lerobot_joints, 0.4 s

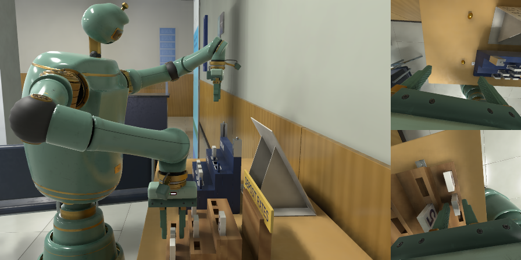R joints 84 74 -92 111 -127 89 -88, 428 -382 57, 0 0 -100, -98 -18 0, 30. L joints 115 61 -83 98 156 -141 94, 477 352 322, 0 0 -100, 0 -100 0, 110. Torso joints 281. Base. Camera 580 -1152 441, -13 98 -17, 99 13 1
{"right_j1.pos": 83.6, "right_j2.pos": 73.5, "right_j3.pos": -92.4, "right_j4.pos": 110.5, "right_j5.pos": -126.9, "right_j6.pos": 89.0, "right_j7.pos": -88.2, "right_grip.pos": 27, "left_j1.pos": 115.3, "left_j2.pos": 61.1, "left_j3.pos": -82.8, "left_j4.pos": 98.1, "left_j5.pos": 155.6, "left_j6.pos": -141.0, "left_j7.pos": 94.1, "left_grip.pos": 100, "t1.pos": 280.8, "forward.pos": 0.0, "left.pos": 0.0, "turn_left.pos": 0.0}

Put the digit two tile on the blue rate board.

{"right_j1.pos": 82.6, "right_j2.pos": 73.2, "right_j3.pos": -92.6, "right_j4.pos": 110.2, "right_j5.pos": -127.3, "right_j6.pos": 87.6, "right_j7.pos": -87.4, "right_grip.pos": 27, "left_j1.pos": 115.3, "left_j2.pos": 61.1, "left_j3.pos": -82.8, "left_j4.pos": 98.1, "left_j5.pos": 155.6, "left_j6.pos": -141.0, "left_j7.pos": 94.1, "left_grip.pos": 100, "t1.pos": 280.8, "forward.pos": 0.2, "left.pos": 0.2, "turn_left.pos": 0.0}
